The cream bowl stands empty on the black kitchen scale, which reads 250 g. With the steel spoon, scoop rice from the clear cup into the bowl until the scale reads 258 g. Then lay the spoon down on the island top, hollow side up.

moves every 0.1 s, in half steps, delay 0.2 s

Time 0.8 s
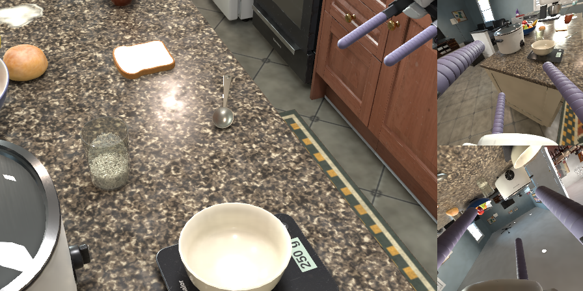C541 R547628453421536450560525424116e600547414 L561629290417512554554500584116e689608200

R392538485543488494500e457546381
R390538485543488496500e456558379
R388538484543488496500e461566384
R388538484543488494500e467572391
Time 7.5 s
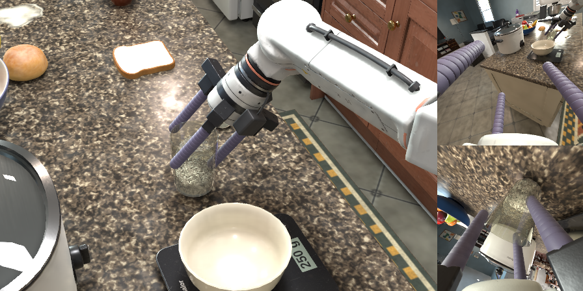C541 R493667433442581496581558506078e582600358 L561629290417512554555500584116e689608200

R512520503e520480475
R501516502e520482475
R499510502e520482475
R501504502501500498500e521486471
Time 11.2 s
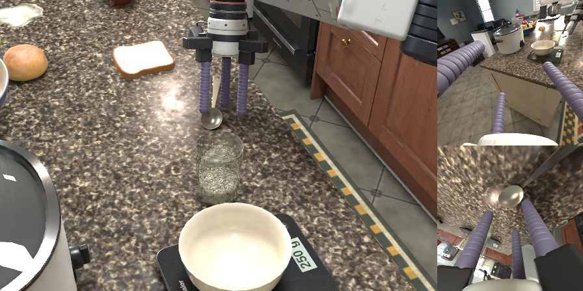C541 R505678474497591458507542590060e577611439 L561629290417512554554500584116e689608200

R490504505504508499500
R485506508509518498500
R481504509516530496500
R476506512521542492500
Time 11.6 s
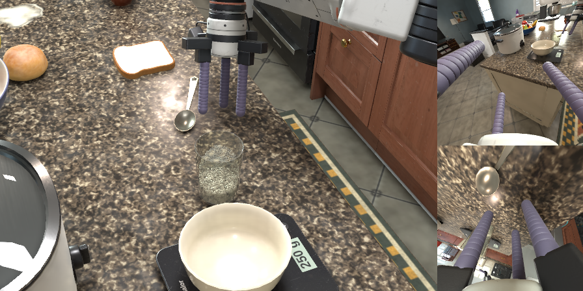C541 R504678474495592460511540591060e576610436 L561629290417512554554500584116e689608200

R471506513526548491500e473490399
R473508515528550491500
R473506515527552493500
R474506517527552493500
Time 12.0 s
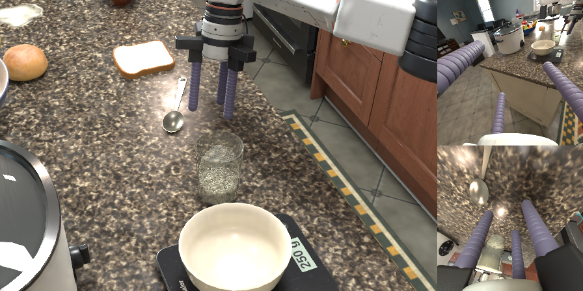C541 R499679476491597479542523588060e572610423 L561629290417512554554500584116e689608200

R475506516528550491500e489510430
R473506515526550491500e493516446
R475506516525550493500e495514459
R477506514524546495500e497508468 Le526512495
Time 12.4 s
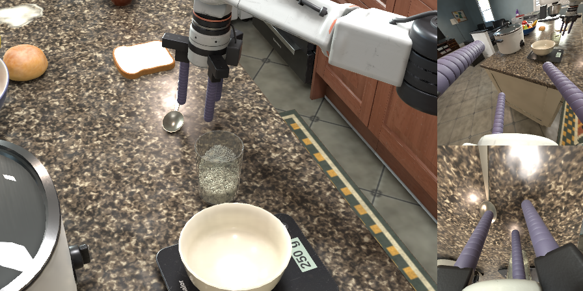C541 R494679479493600503574503567060e571614417 L561629290417512554554500584116e689608200

R482506511518534495500e495506476
R485500508511522497500
hold
R494506505502504501500
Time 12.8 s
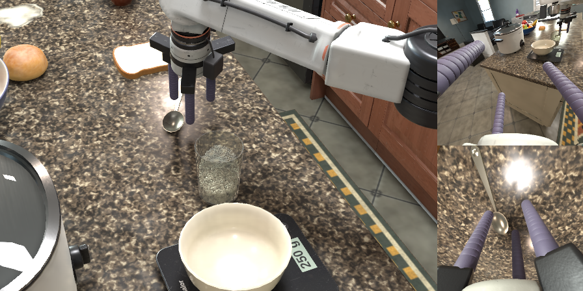C541 R490679481501598519591491541060e571616420 L561629290417512554554500584116e689607200

R494504505
hold
R494504505501498498500
R487502502511494499500
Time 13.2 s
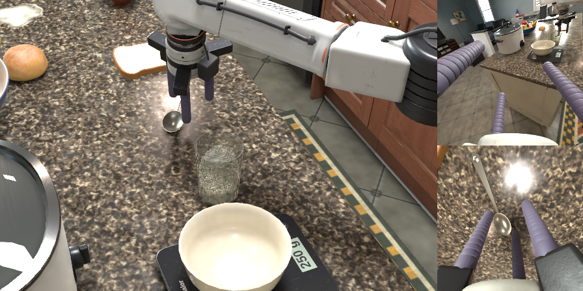C541 R490679481502598521592490538060e571617420 L561629290417512554554500584116e689607200

R479500502521490498500
R471498500532484497500
R466500501538482498500
R470508502534486499500
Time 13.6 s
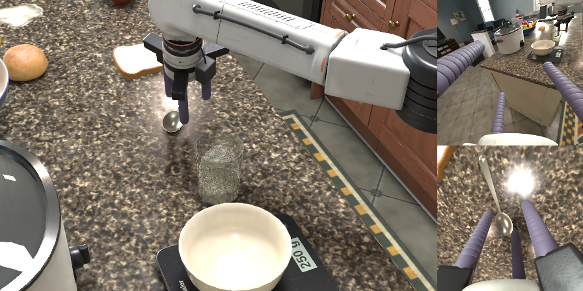C541 R487679480502595532590484542060e570620414 L561629290417512554554500584116e689607200

R477516506523490498500
R487524509513494498500
R493528508504498499492
R496524505
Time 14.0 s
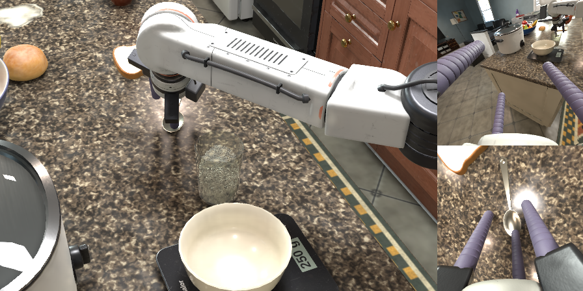C541 R482680480499586552585474546060e570626408 L561629290417512554554500584116e689607200

R496516501500500500479
R496510499
hold
hold
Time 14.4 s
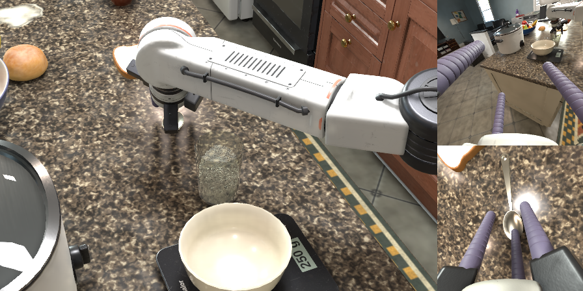C541 R482683480499585553585473546046e570627409 L561629290417512554554500584116e689607200

hold
hold
R499504504
R503502505498504499500e500504463
R521498512498516499500
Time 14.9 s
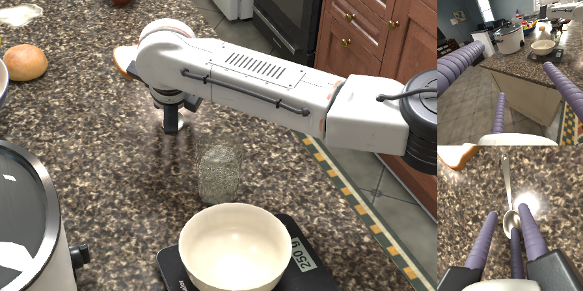C541 R482684480498585553585473546045e570627408 L561629290417512554554500584116e689607200

R544494521501530498500
R565494527501546498500
R578500531500556500500
R584502533498558499500
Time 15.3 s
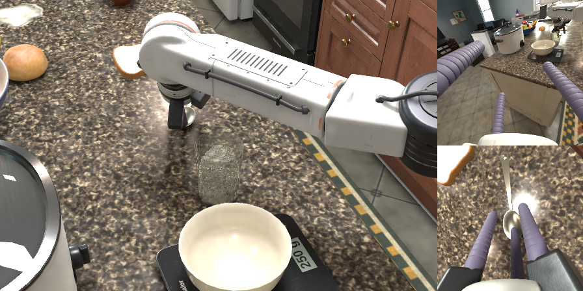C541 R492682484510585552593473526045e570627408 L561629290417512554554500584116e689607200

R582502532499558498500e499490489
R571504527499552498500
R554508522501540498500
R530508513501522498500
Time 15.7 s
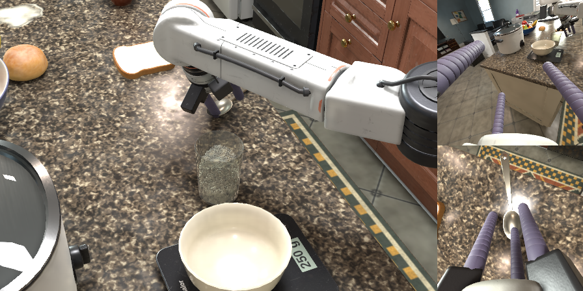C541 R510682489530585543595473486045e571625412 L561629290417512554554500584116e689607200

R508510507501508498500
R499508504
R497506503500500500510
R496504505498500499507
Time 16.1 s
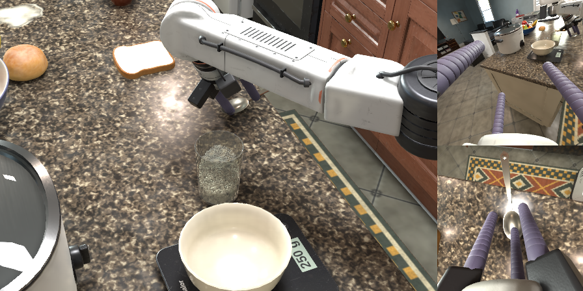C541 R514683491535585540593472476045e571625414 L561629290417512554554500584116e689607200

hold
hold
R496506505500500500505
R498502506
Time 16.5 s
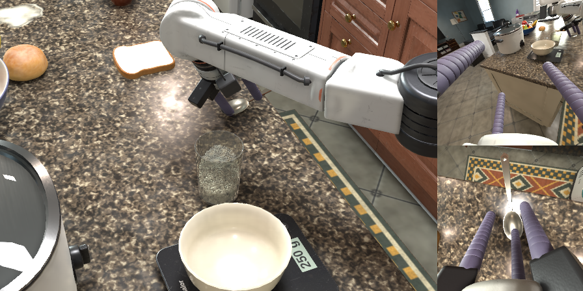C541 R514683491536585539593472477052e571625415 L561629290417512554554500584116e689607200

R502496509
R510480515499498502500
R519470522496492505497
R517478521491480510500e497498416
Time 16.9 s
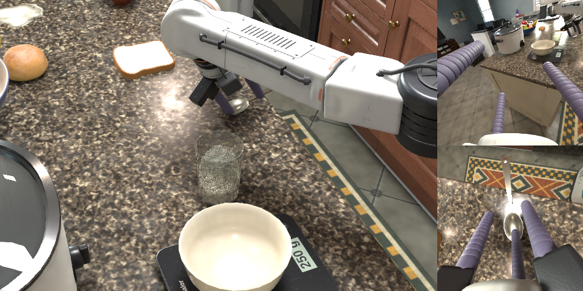C541 R515681492535585539593472477057e570624412 L561629290417512554554500584116e689607200

R515492521487470515495e499514416
R511502520486464519500e502518421
R509508519484458520500e503510432
R508510517484456520497e502498444
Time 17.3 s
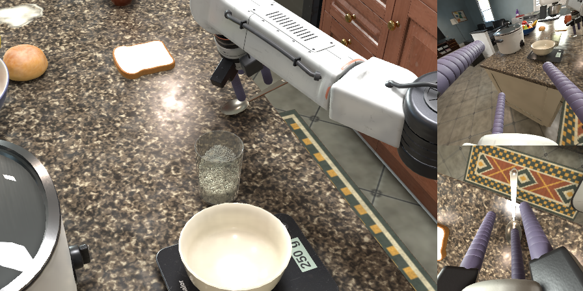C541 R519677496517591537598482499052e570626402 L561629290417512554554500584116e689607200

R510510515483456522500e500488456
R510508515481454522496e501482469
R513510514481450524500
R513510514480448525497
